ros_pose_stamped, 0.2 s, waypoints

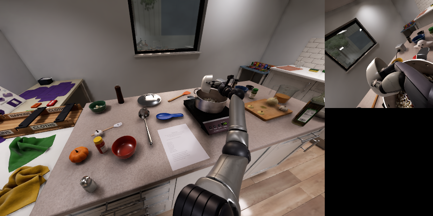R 291 -786 1190, 100 0 -3, 0 -99 -15, 0, tips 13 34 104, 18 46 106, 3 41 104, -11 40 101. Base. Head -51 35. Camera 104 -73 1467, 51 -63 -58, -78 -63 0
pose: {position: {x: 0.2914, y: -0.7865, z: 1.1904}, orientation: {x: -0.716, y: 0.051, z: -0.694, w: 0.052}}
gripper: {position: 0.0000}
thumb: {thumb_x: 0.0135, thumb_y: 0.0340, thumb_z: 0.1038}
index: {index_x: 0.0178, index_y: 0.0459, index_z: 0.1064}
middle: {middle_x: 0.0030, middle_y: 0.0411, middle_z: 0.1037}
ring: {ring_x: -0.0106, ring_y: 0.0404, ring_z: 0.1010}
base: {forward: 0.0000, left: 0.0000, turn_left: 0.000}
head: {pan: -0.895, tilt: 0.618}

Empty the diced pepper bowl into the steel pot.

pose: {position: {x: 0.2744, y: -0.7950, z: 1.1922}, orientation: {x: -0.636, y: 0.081, z: -0.762, w: 0.093}}
gripper: {position: 0.0002}
thumb: {thumb_x: 0.0125, thumb_y: 0.0710, thumb_z: 0.0788}
index: {index_x: 0.0143, index_y: 0.0163, index_z: 0.0891}
middle: {middle_x: 0.0034, middle_y: 0.0381, middle_z: 0.1023}
ring: {ring_x: -0.0087, ring_y: 0.0338, ring_z: 0.0981}
base: {forward: -0.0002, left: -0.0002, turn_left: 0.000}
